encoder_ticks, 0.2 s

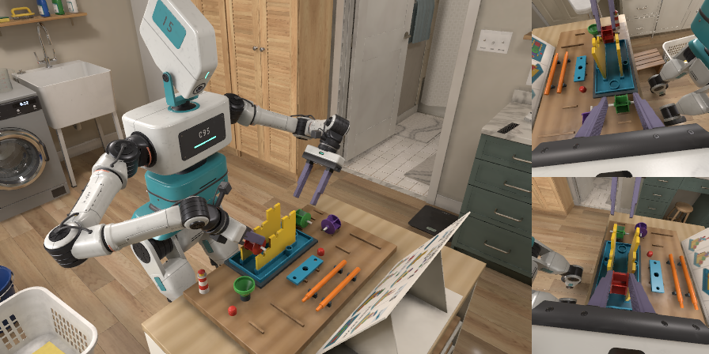R joints 63 62 -57 113 -71 66 -40, 438 -130 133, 9 70 -71, 99 -12 0, 35. L joints 56 46 -42 100 -78 90 -49, 450 127 127, -7 -64 -77, -99 11 0, 58. Torso joints 324. Camera 987 -792 832, -52 69 -51, 81 59 -3
2763,2757,1396,3329,1245,2802,1592,35,2687,2569,1576,3188,1160,3073,1489,58,324

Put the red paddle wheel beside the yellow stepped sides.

2754,2760,1393,3334,1237,2791,1594,25,2687,2569,1576,3188,1160,3073,1489,58,324
